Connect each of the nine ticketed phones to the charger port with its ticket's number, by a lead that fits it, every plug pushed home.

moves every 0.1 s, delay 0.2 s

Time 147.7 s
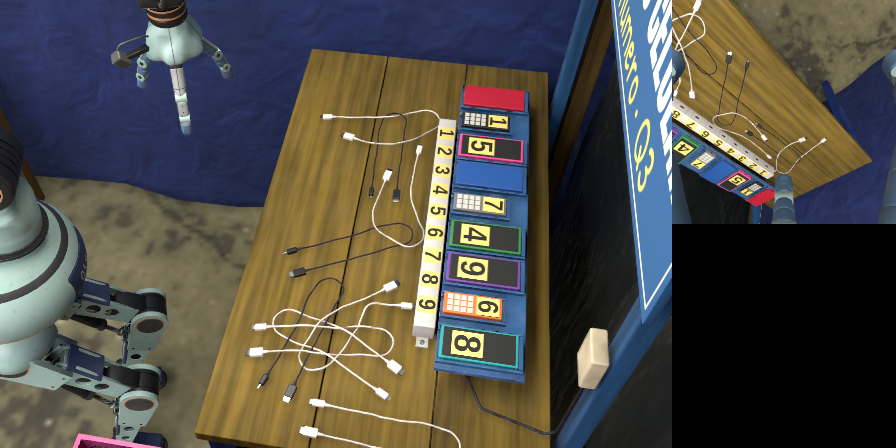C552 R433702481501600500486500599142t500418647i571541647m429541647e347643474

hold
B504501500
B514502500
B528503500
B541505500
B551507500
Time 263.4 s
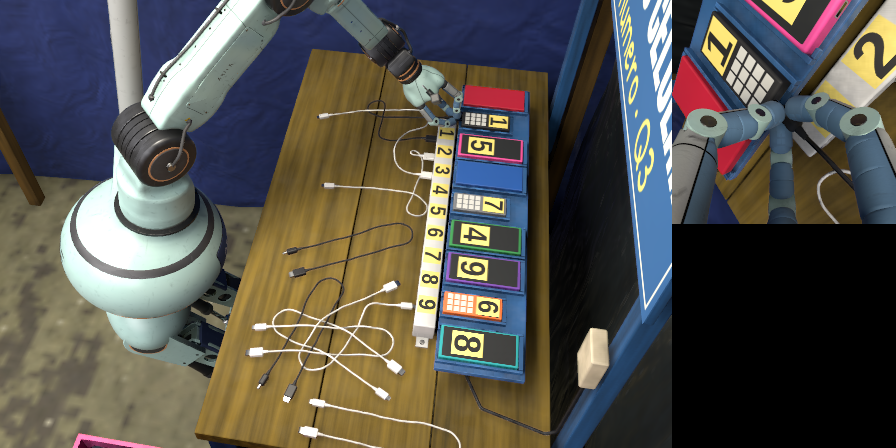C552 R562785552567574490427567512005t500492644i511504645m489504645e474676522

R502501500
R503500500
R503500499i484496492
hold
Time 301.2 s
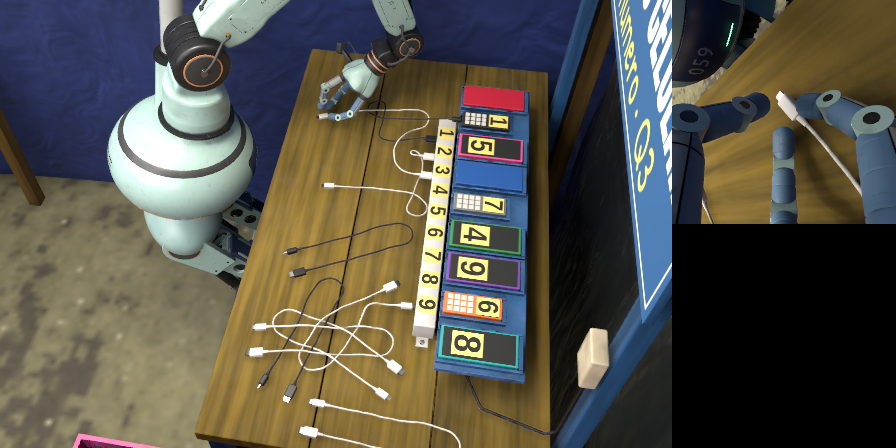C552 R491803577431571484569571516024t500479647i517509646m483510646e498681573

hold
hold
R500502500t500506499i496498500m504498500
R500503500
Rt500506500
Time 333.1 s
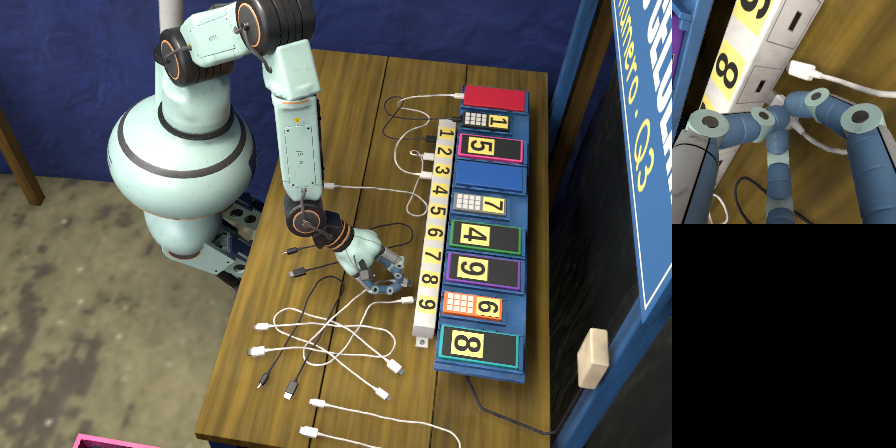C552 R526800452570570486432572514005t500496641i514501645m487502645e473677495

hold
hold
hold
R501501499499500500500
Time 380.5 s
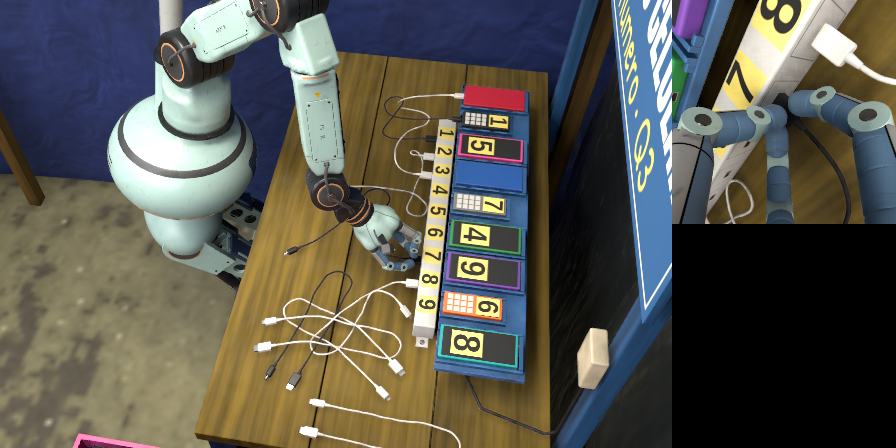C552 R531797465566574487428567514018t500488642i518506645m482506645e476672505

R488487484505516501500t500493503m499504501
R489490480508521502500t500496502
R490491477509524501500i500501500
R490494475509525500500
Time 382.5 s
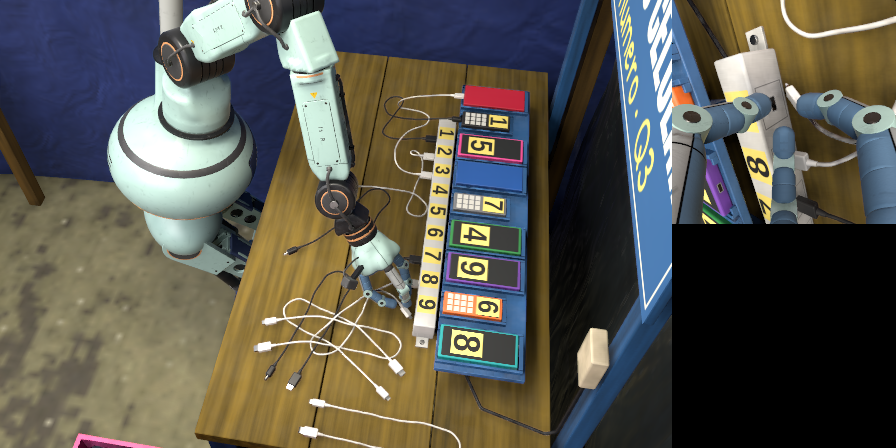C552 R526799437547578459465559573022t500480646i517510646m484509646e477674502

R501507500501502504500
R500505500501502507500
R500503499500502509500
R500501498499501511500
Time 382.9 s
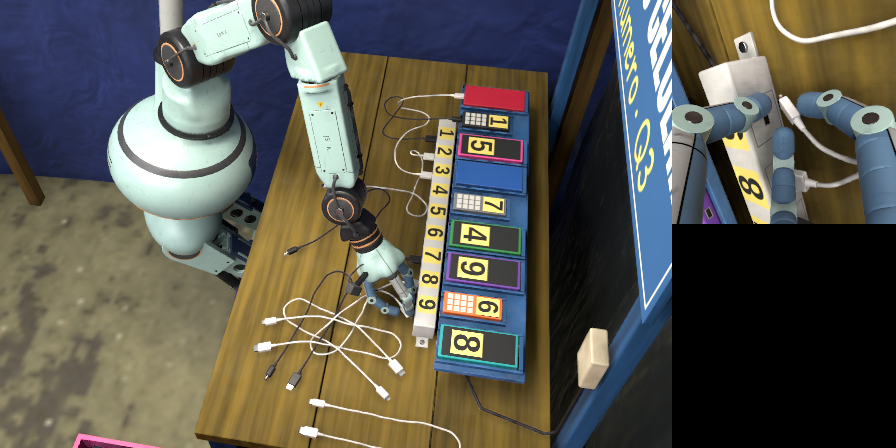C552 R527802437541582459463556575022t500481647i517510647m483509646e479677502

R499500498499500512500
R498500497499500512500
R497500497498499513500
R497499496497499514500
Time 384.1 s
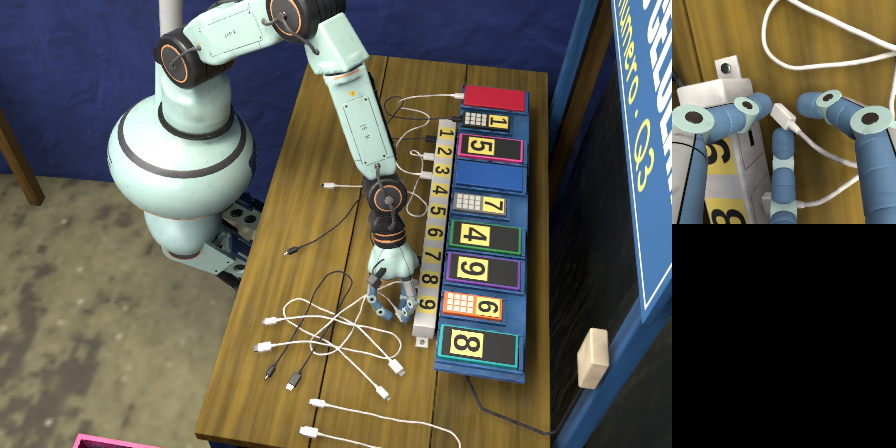C552 R524802434512588453444545570022t500481647i517510647m483509646e484678506

R500501499502493496500t500504499i495497498m504499499
R500501499502493495500t500505500i495497500m504498501
R500501499501494496500t500505500i495497500m504497500
R500501499t500504500m504498500
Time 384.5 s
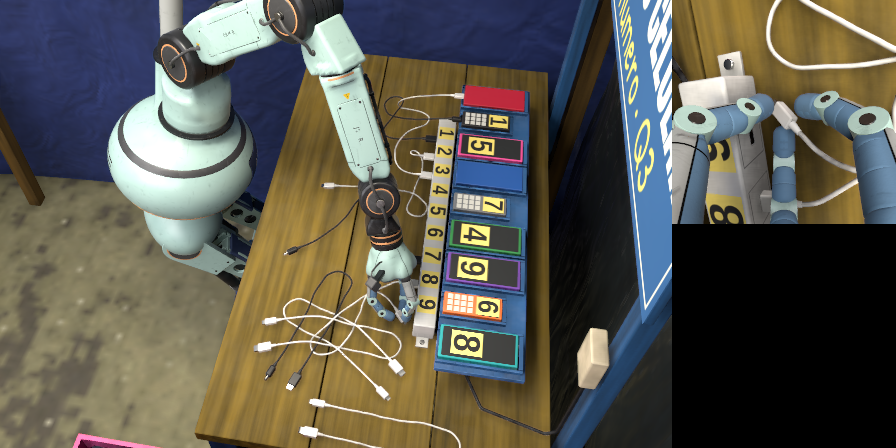C552 R525802434520588456442546567016t500484646i513508646m485509646e482678504

R500501499t500501500i498499499m502499499
R500502500t500503498i494497497m506497497
Rt500505497i491496495m509496495
R500501500
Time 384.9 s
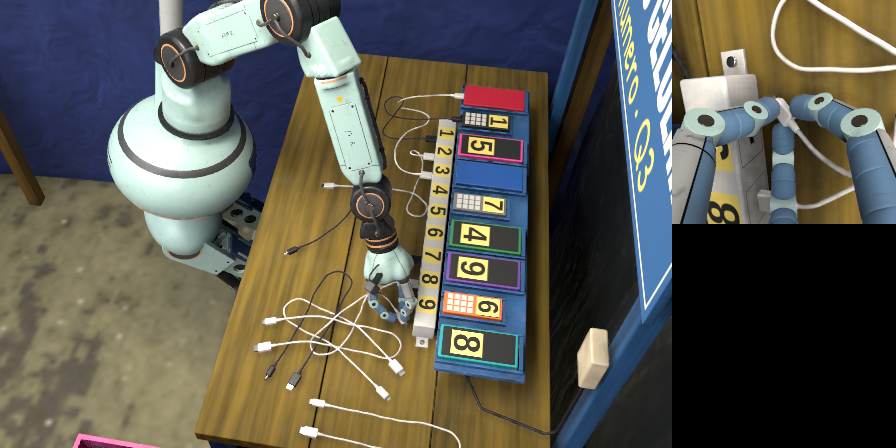C552 R525803434522587457440547565010t500489646i512506647m487506646e482678504

hold
hold
R497495499499500499500i491497495m509497496
R495488497t500503498i490496494m510496495
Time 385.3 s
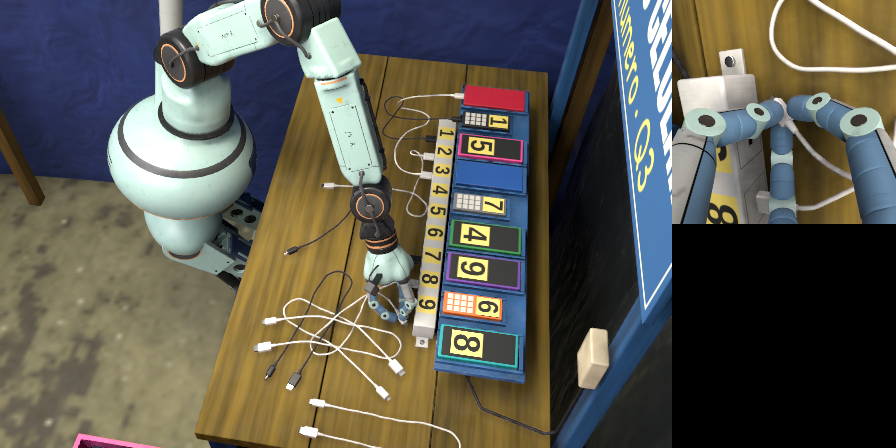C552 R525803434522587457440547565007t500491644i511505646m487505646e482678503

R492483494498496496500
R490481491496491493500i490497495m511497494
R491480486496488490500
R493482482496486488500m511497495
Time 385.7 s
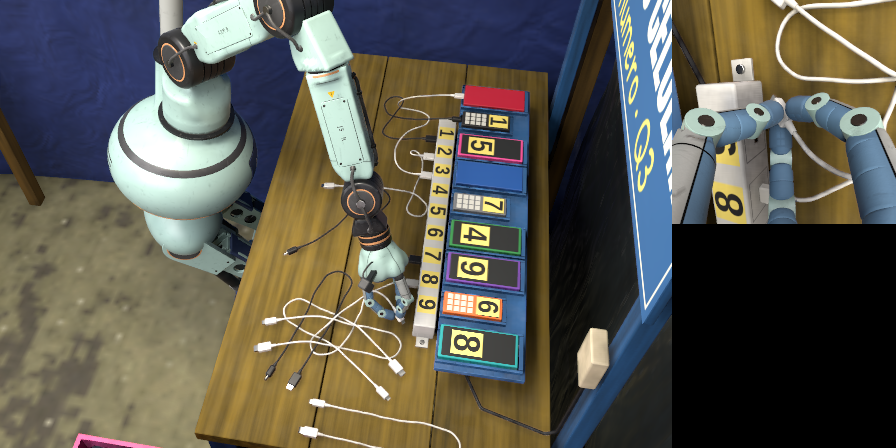C552 R522796431530584455439553559007t500491644i511504645m487504646e477673504

R496486478496483486500m511498495
R499488475496481485500
R504492474496480485500
R509496474496479486500
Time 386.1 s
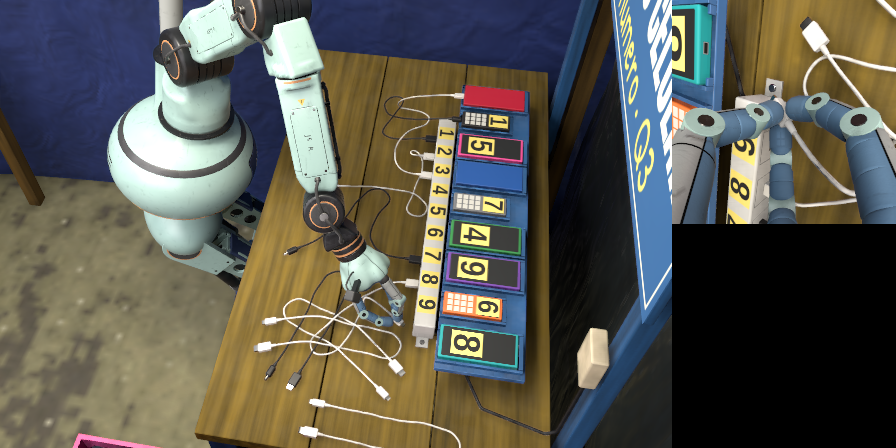C552 R521788421560571463439570537007t500491644i511504645m487504645e469674496

R514499478496480488500
R516500484497483490500
R516501490497488493500
R514502493497492495500
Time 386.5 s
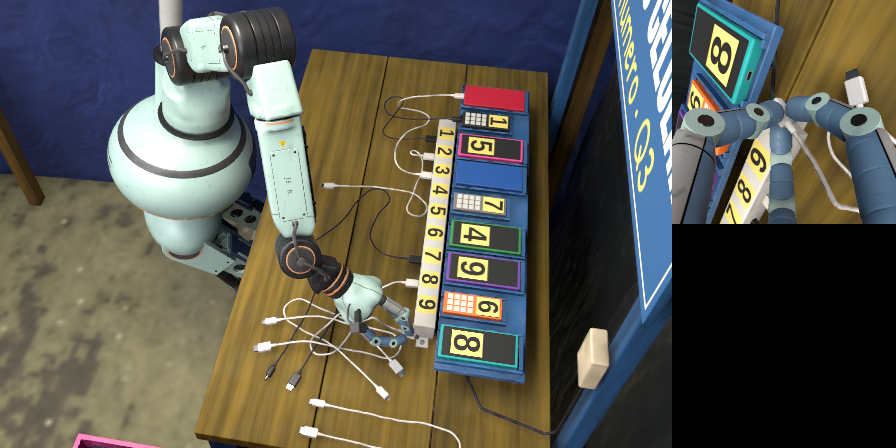C552 R526787414577560477443580519007t500491644i511504645m487504645e465684483

R509501497i490498496
hold
hold
Ri490497495
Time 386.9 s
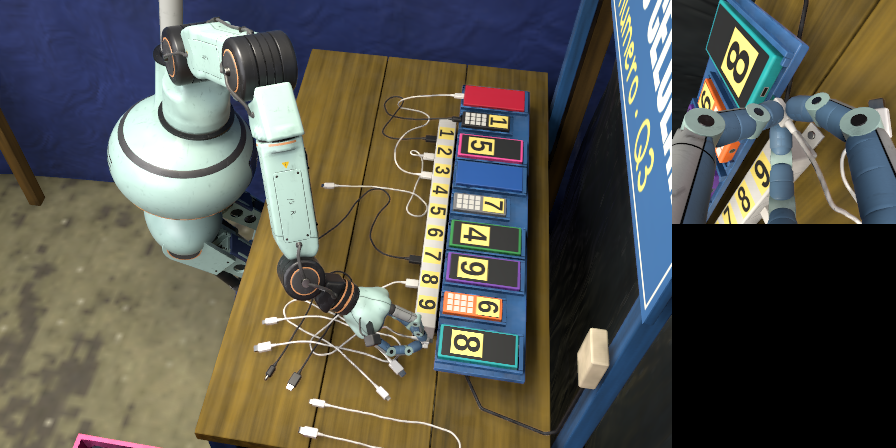C552 R530788412581556481446583512007t500491644i511504646m487505645e465688480

hold
R503501500500500499500
R505502500500500497500
R505502500500500497500
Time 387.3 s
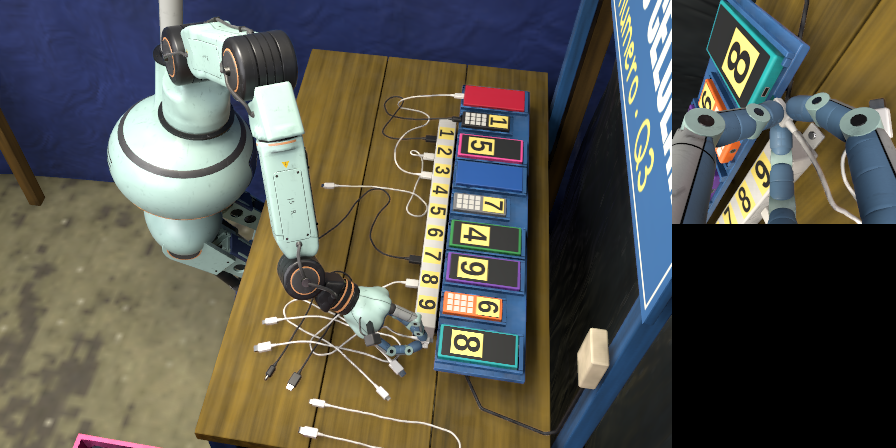C552 R531788412582555481447584512007t500491644i511504646m487505645e465689480

R505501500500499497500
R504501500m512498495
R503500500i489498495
R504500499
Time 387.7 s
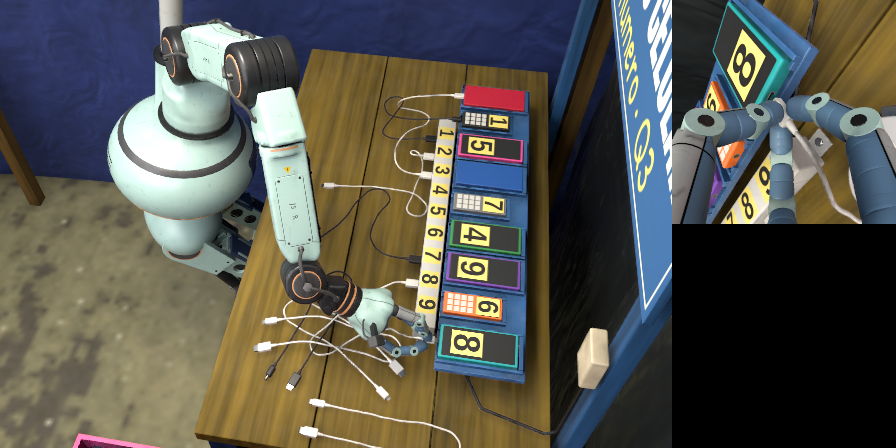C552 R533788412584552482449585512007t500491644i511504646m487505645e466691479

R504500499
R503500499
hold
hold
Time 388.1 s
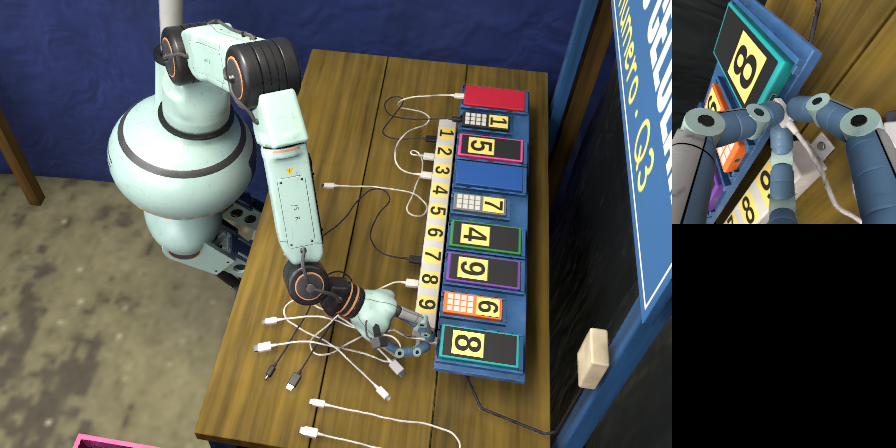C552 R534788412584552482450586512006t500491644i511505646m487505646e467691479

hold
R502500500t500504499i487496493m514496493
Rm515496493
R503500500i487495493
R504500500t500503498m515496492
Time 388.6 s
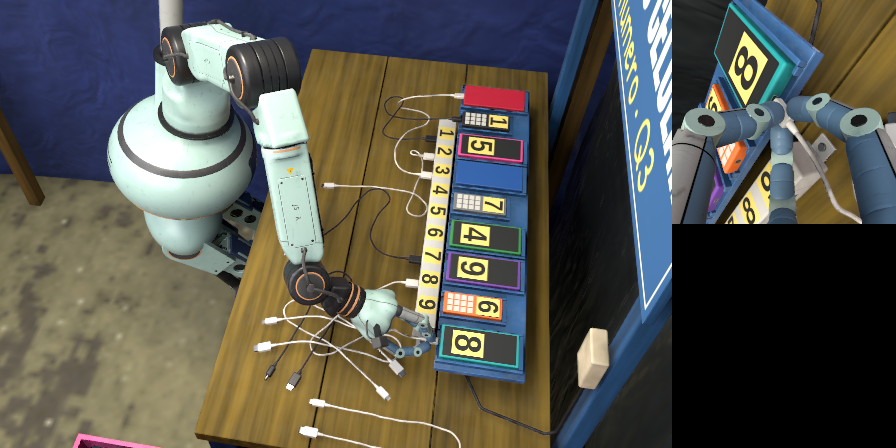C552 R534788412584552482450586512006t500492644i511505646m487505646e467691479

R505501500
R505501500
Ri487496493m514496493
Ri486496493
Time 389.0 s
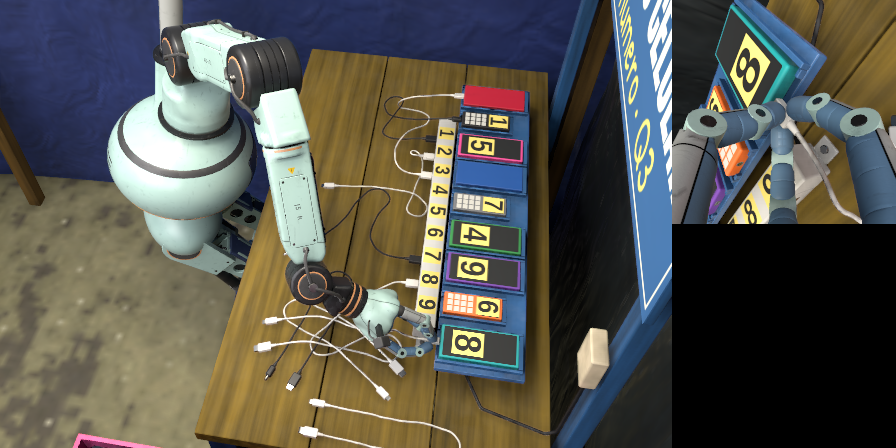C552 R535788411584552482450585512006t500492643i511505646m488505645e467692479

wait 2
R501500500t500502499
R499500501
R498500501i485496492
R498500501
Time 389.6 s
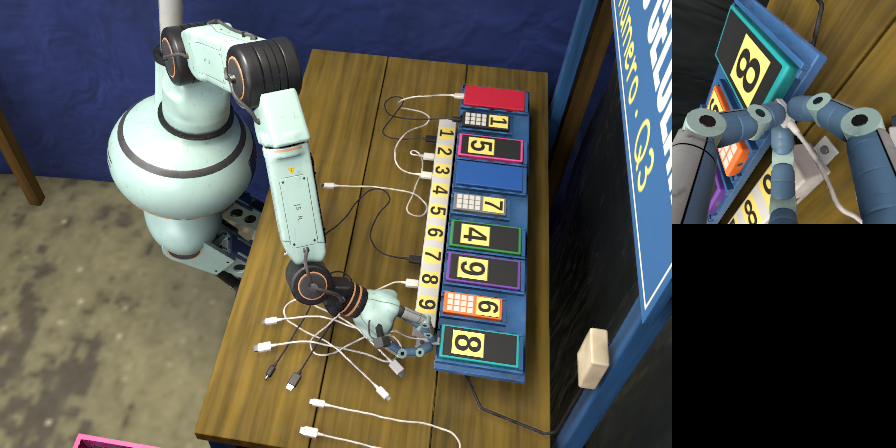C552 R535788412584552482449585512006t500492643i511505646m488505645e467691479

hold
hold
R499500500i486496493m515497493
hold
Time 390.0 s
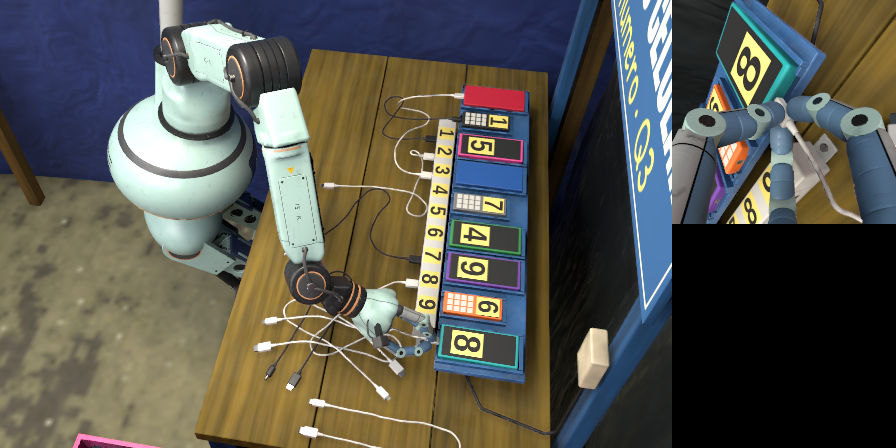C552 R535788412584552482450586512006t500492644i511505645m488505645e467691479

hold
hold
R501500500t500509495i478492486m522492486
R503500500t500516490i471487478m530488478
R505500499t500516490i470487477m531487477
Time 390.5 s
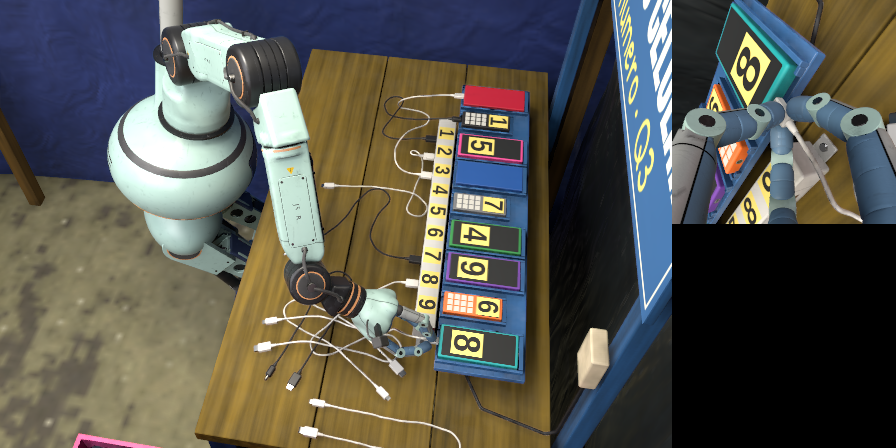C552 R535788412584552482450586512005t500493643i511504645m488505645e467691479

R505500499
R506500499t500513492
R507500499
Ri470487477
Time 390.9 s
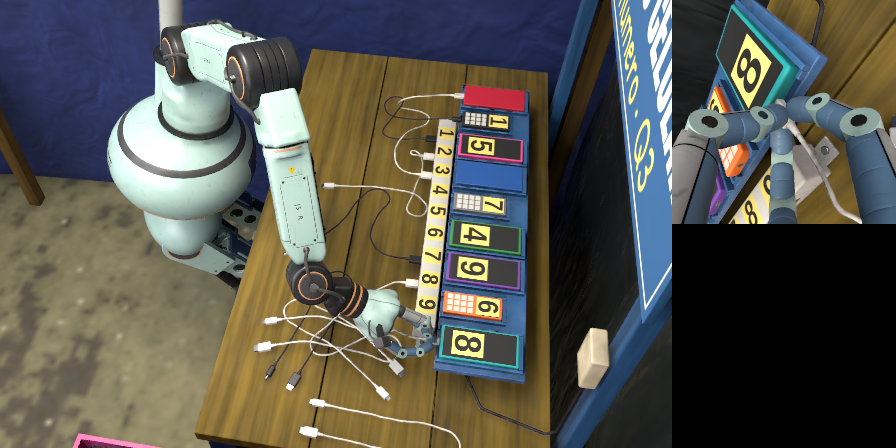C552 R535788411583552482449585512003t500495642i511504645m489505645e467692479

Rm530487477
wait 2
R502501501t500506496i483493490m517493490
R499501501t500501500i499500500m501500500
R499501501t500498500i501501500m498501500
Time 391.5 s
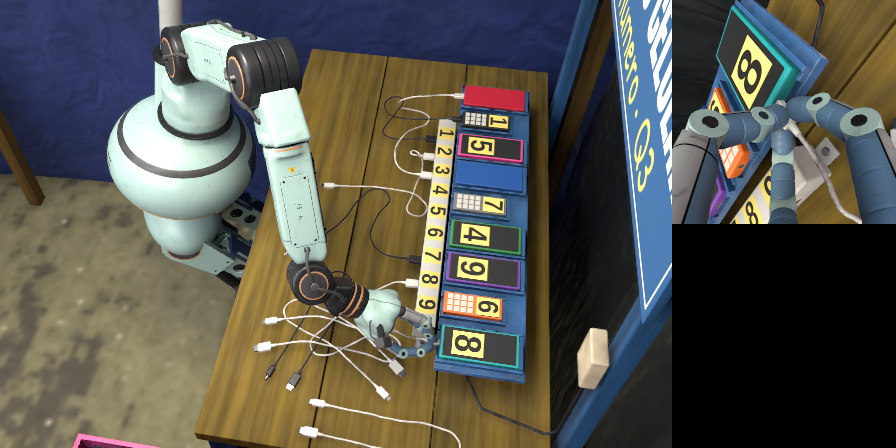C552 R535788411583552482449585512003t500495642i511504645m489505645e467691479

Rt500500499m500501500
R499500500t500498499i501501499m499501499
R498499500t500500499i499500500m501500500
R495496501t500490502i506504500m494504500
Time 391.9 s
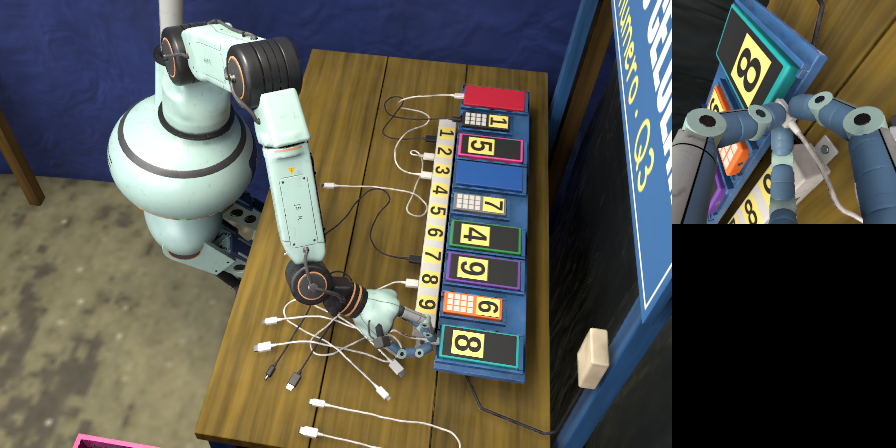C552 R535788412584552482450586512008t500493642i513506646m486506645e467691479

R492492502t500488504i506505501m492506501
R490489502t500488504m493505501
R489489502t500493502m498502501
R491491502
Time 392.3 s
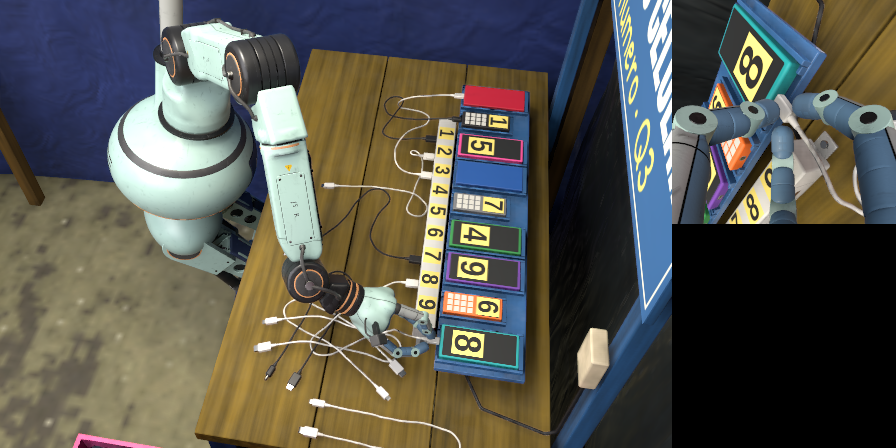C552 R532785412584552482450586512023t500483645i518509646m481510646e465688480

R494494501
R497497500t500499500i501501500
R499499500
hold
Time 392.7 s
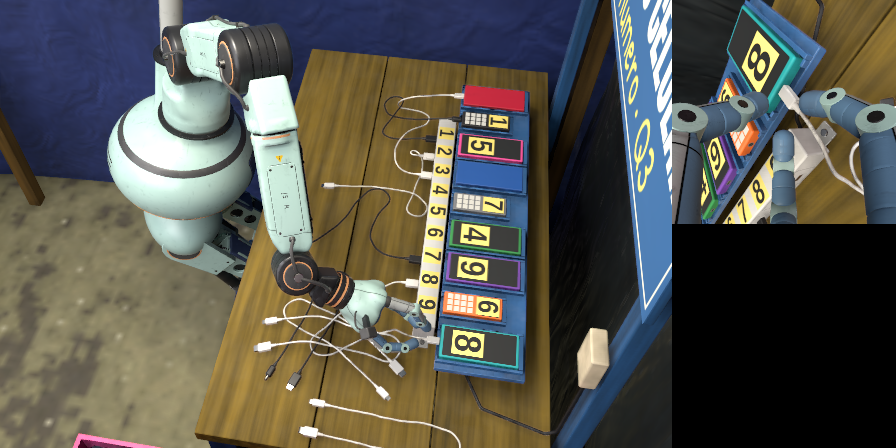C552 R529782413584552482450586512028t500478646i519511646m480511647e463686481

hold
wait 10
R494495501501503501500
R488491502502506502500
R485490504504510503500
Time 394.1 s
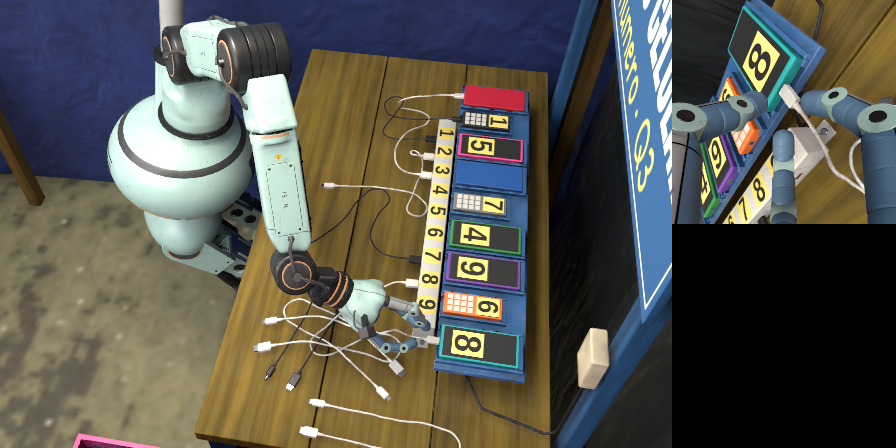C552 R528781413583552481449585513029t500478646i520511646m480511647e463684482

R484492504506514504500
R482494504508518506500
R480497504509521507500
R479499504509524507500
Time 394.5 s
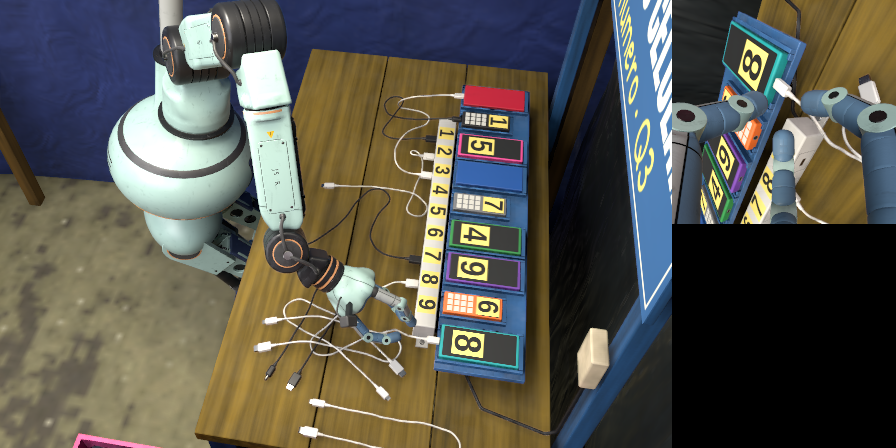C552 R519778414573561468449579535029t500478646i520511646m480511647e461675489

R480501504509524506500
R482502504509524506500
R483503503508524506500
R485503502507522505500
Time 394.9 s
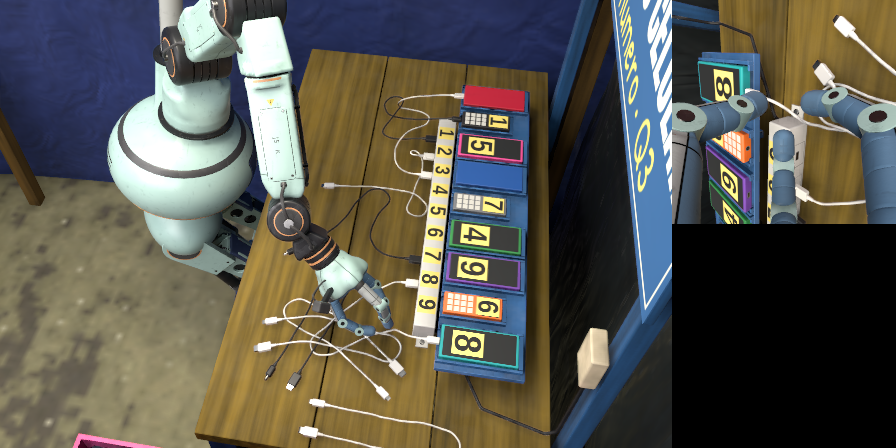C552 R510778416553571454461569561029t500478646i520511646m480511647e462668498

R486503502506521504500
R487503502505520503500
R488503502505518503500
R489502501504517503500
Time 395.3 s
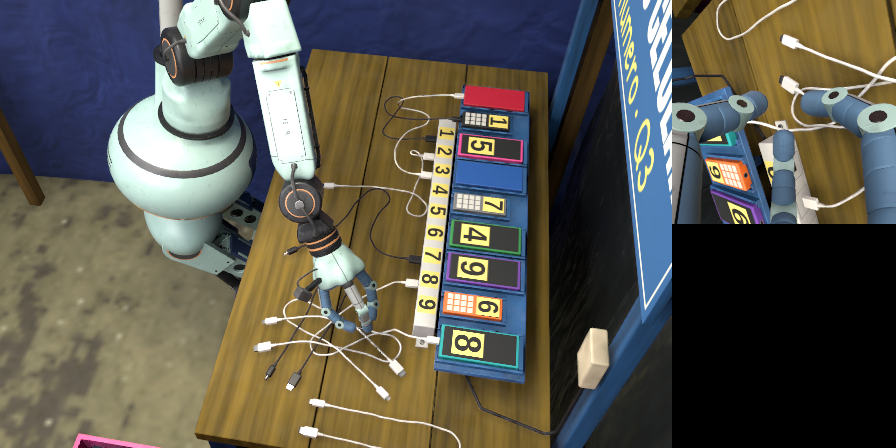C552 R503780417533578447480561577029t500478646i520511646m480511647e464665503

R490502501503517503500
R490502502503518503500
R490502502503517502500
R489503501503518502500
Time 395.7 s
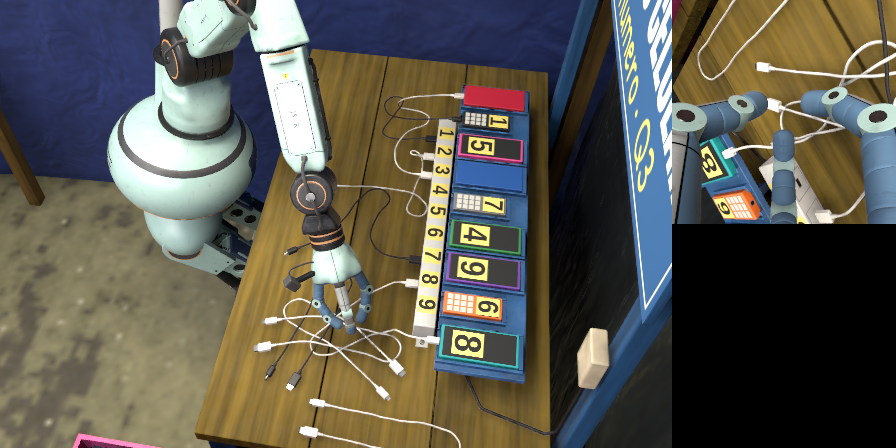C552 R498781417516582445499556583029t500478646i520511646m480511647e466665505

R488503501502519502500
R489503501502520502500
R488502502502521502500
R486503502502523502500
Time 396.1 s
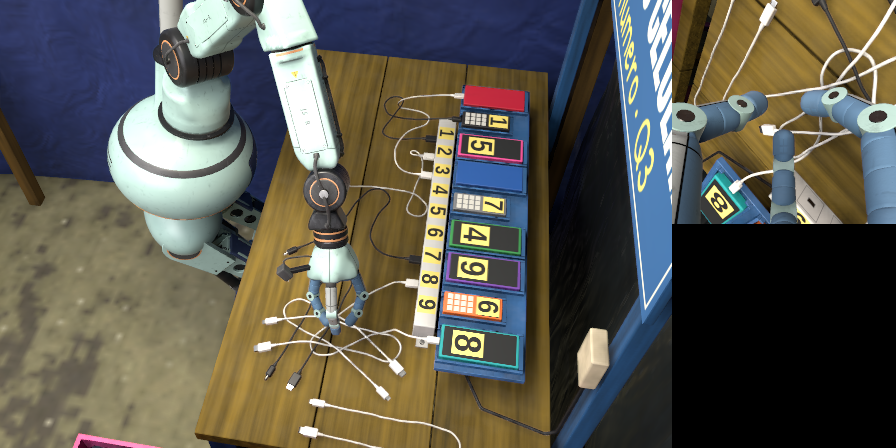C552 R493782418501584445519553582029t500478646i520511646m480511647e468666505

R485503501502524502500
R485504501501525503500
R485504501501526503500
R484504501501527503500
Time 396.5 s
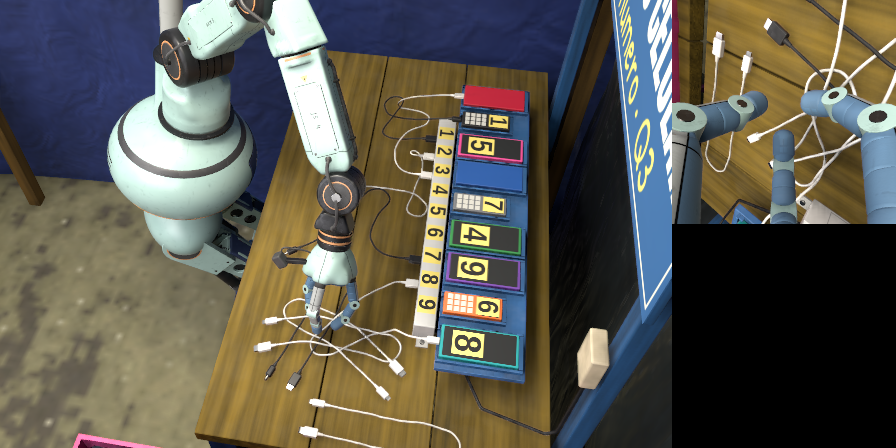C552 R485784419477585452549552570029t500478646i520511646m480511647e471669504

R484504501501527503500
R483504501500527503500
R483505500500527503500
R483506500500526503500
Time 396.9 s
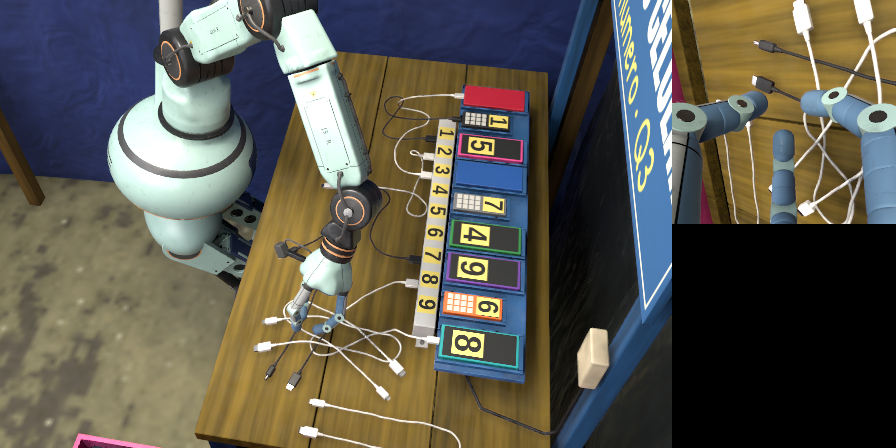C552 R478785420457584467571554545029t500478646i520511646m480511647e473675498

R482508500500525504500
R483510500500523504500
R486512499501520503500
R488513498501514503500
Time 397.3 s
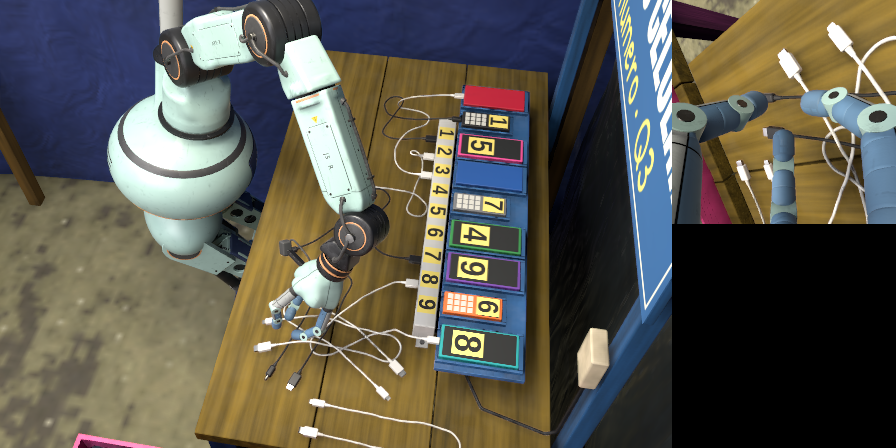C552 R470788420445582484579557520029t500478646i520511646m480511647e474683491

R490512499501509503500
R495507500
R499502500500501500500
R500500500
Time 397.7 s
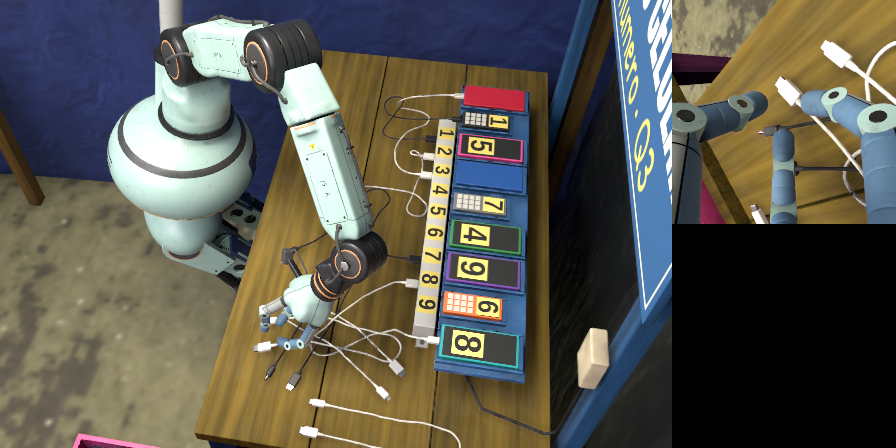C552 R466793420441580494580560509029t500478646i520511646m480511647e474689486

hold
R499501500
R496506499
R492511497500499499500
R491514496500499498500
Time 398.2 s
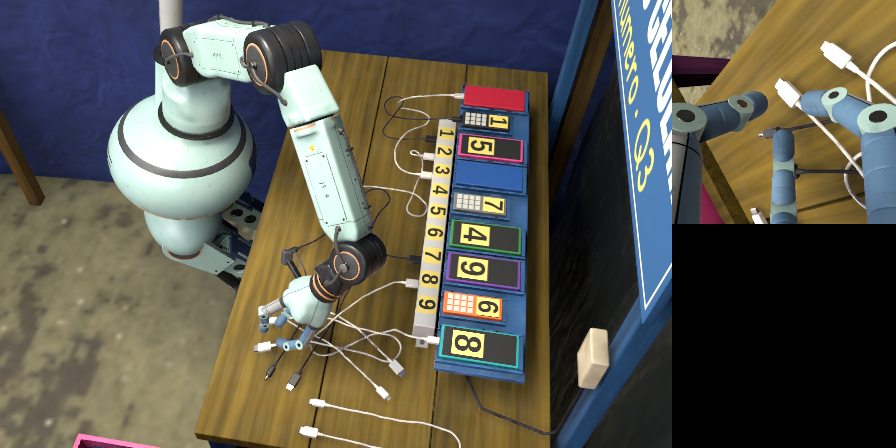C552 R466794420441580494580560509029t500478646i520511646m480511647e474690485

R492514497500499498500
R493513498
R494511499
R496508499
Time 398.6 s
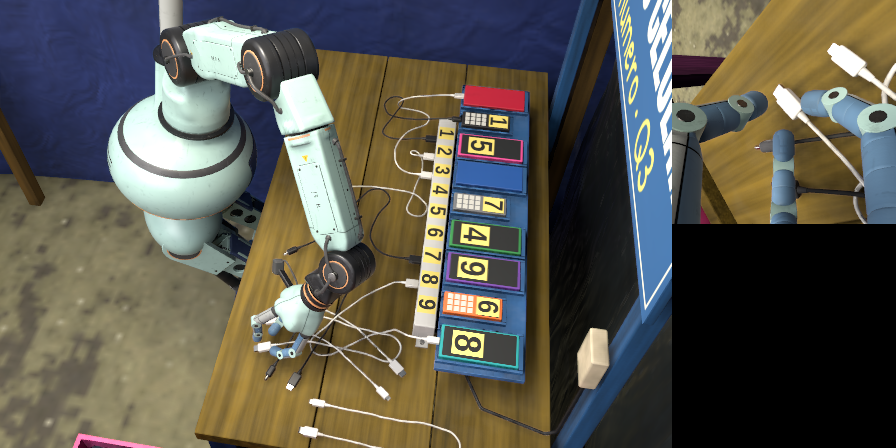C552 R462800419443582493581558510029t500478646i520511646m480511647e473691483

R497505500
R498503500
hold
Rm500501500
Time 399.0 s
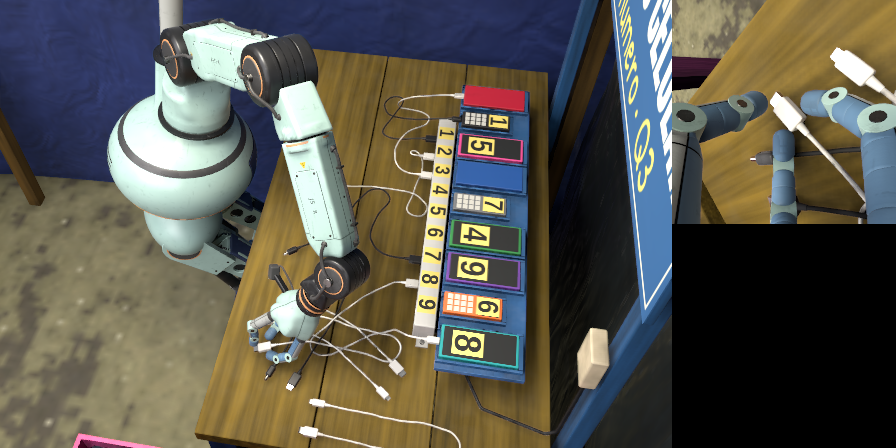C552 R461803419443582493581558510029t500478646i520511646m481511646e473693482

hold
Rt500505500i496498500m505498500
Rt500511500i490495500m510495500
hold
Rt500502500i497498499m503498499
Rt500501498i494497496m506497496
